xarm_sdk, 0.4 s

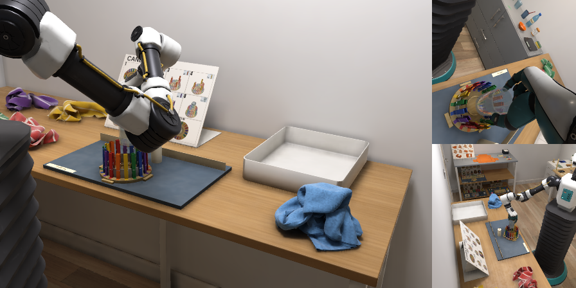R 423 -307 187, 13 1 -99, -7 100 0, 32, tips 15 14 124, 15 79 126, 7 45 63, -10 42 56, -22 41 51. Base. Camera -810 -501 586, 93 -4 -36, -3 -100 3
arm.set_servo_cartesian([423.1, -307.5, 186.9, 179.8, 7.6, -176.0])
arm.set_gripper_position(287)
arm.move_thumb(14.9, 14.3, 124.4)
arm.move_index(14.7, 78.6, 125.6)
arm.move_middle(6.6, 44.7, 63.1)
arm.move_ring(-10.4, 41.9, 56.2)
arm.move_little(-21.8, 41.3, 51.1)
base.move(0.0, 0.0, 0.0)

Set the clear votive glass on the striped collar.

arm.set_servo_cartesian([433.3, -294.7, 180.3, 179.7, 8.1, -180.0])
arm.set_gripper_position(153)
arm.move_thumb(16.0, 30.1, 122.4)
arm.move_index(16.2, 63.0, 123.6)
arm.move_middle(6.6, 45.0, 63.0)
arm.move_ring(-10.5, 41.8, 56.6)
arm.move_little(-21.4, 41.4, 50.8)
base.move(0.0, -0.2, 0.0)
